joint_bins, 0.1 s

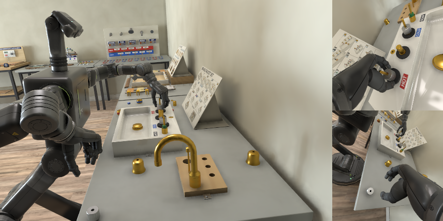R joints 103 125 -78 124 131 -91 -62, 176 -422 178, 1 1 -100, 39 92 1, 42, tips 15 18 124, 24 76 125, 6 76 125, -10 40 66, -22 39 60. L joints 85 75 -77 121 87 -58 4, 428 250 111, 0 0 -100, -74 68 0, 39, tips 15 -20 124, 24 -74 125, 6 -74 125, -9 -39 64, -22 -40 58. Torso joints 241. Base. Camera 367 -1003 519, 7 94 -33, 99 -10 -6

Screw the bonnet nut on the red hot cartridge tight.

128 128 128 128 128 128 128 112 128 128 128 128 128 128 128 128 128 128 128 128 128 128 128 131 125 125 138 101 113 179 104 128 128 128 128 128 128 128 128 128 128 128 129 128 128 128 128 128 128 128
